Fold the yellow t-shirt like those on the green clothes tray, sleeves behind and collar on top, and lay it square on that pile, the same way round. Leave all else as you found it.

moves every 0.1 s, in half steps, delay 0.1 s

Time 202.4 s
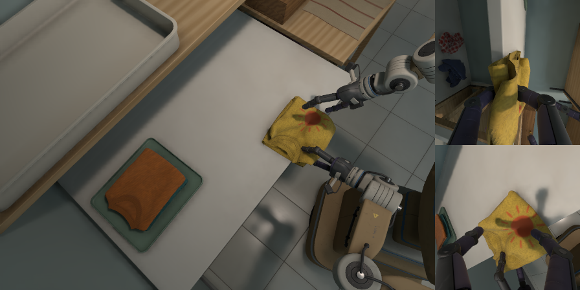C569 R568683352444583508583555508085t500449646i500550647e647617382 L560704323426528561478404516001t500510643i500493642e572674235

R505496505478522510500t500505500i500494500
R504498507478522510500t500500499i500500499
R505496505480520511500t500505500i500492500
R505494505480520511500t500498500i500501500
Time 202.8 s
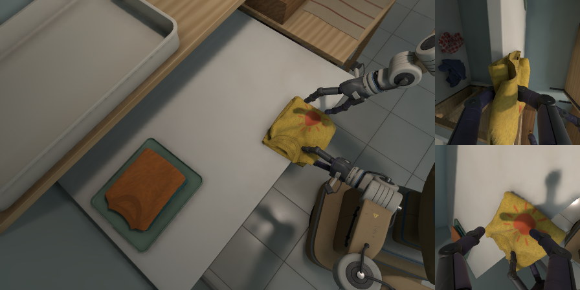C569 R569683354438579505577561485079t500451646i500547646e650620388 L560704323426528561478404516001t500510643i500493642e572674235

R505496505483518510500t500501500e513508514
R503498505485516508500i500502500
R503496503485516508500t500501500
R503496503487514509500i500499500
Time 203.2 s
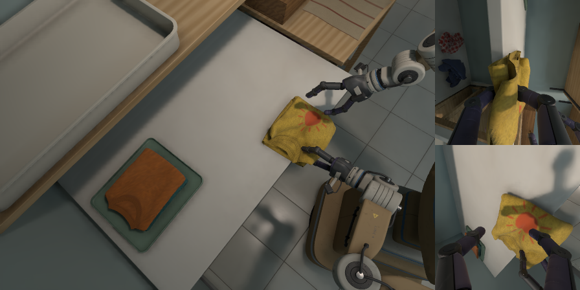C569 R569683355433575504570564467078t500452646i500547647e653622391 L560704323426528561478404516001t500510643i500493642e572675235

R503498505489512509500t500501500
R503498503490510507500
hold
hold
